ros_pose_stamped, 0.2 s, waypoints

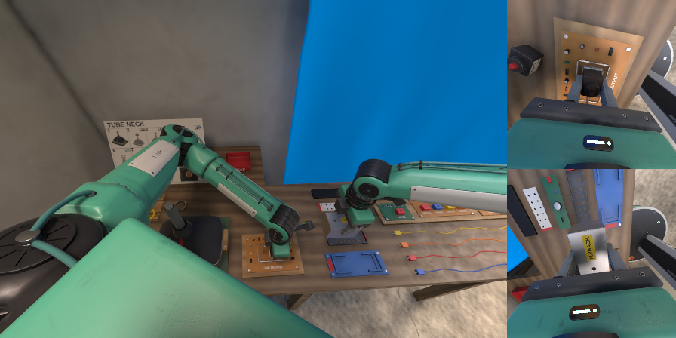R 502 -74 183, 0 0 -100, -86 -51 0, 56. L 385 83 43, 1 1 -100, -86 -51 -1, 34. Base. Camera 127 37 727, 60 31 -73, 46 -89 0
right_pose: {position: {x: 0.5019, y: -0.0737, z: 0.1832}, orientation: {x: -0.869, y: 0.495, z: 0.000, w: 0.002}}
right_gripper: {position: 0.0555}
left_pose: {position: {x: 0.3854, y: 0.0827, z: 0.0433}, orientation: {x: -0.868, y: 0.497, z: -0.002, w: 0.006}}
left_gripper: {position: 0.0335}
base: {forward: 0.0000, left: 0.0000, turn_left: 0.000}

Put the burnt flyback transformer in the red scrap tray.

right_pose: {position: {x: 0.5018, y: -0.0737, z: 0.1836}, orientation: {x: -0.869, y: 0.495, z: 0.000, w: 0.002}}
right_gripper: {position: 0.0455}
left_pose: {position: {x: 0.3855, y: 0.0824, z: 0.0436}, orientation: {x: -0.868, y: 0.496, z: -0.003, w: 0.006}}
left_gripper: {position: 0.0000}
base: {forward: 0.0001, left: 0.0000, turn_left: 0.000}
